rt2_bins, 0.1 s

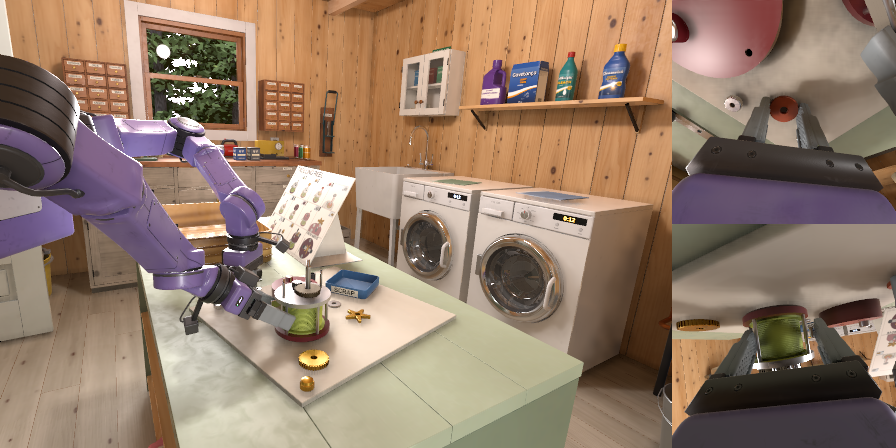R 492 203 52, 66 50 -56, -60 80 0, 80. L 394 309 22, 0 0 -100, -17 -99 0, 39. Base. Camera 651 -466 394, -7 97 -23, 100 8 4

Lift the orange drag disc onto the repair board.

0 128 128 128 128 128 128 63 128 128 128 128 128 128 123 128 128 128
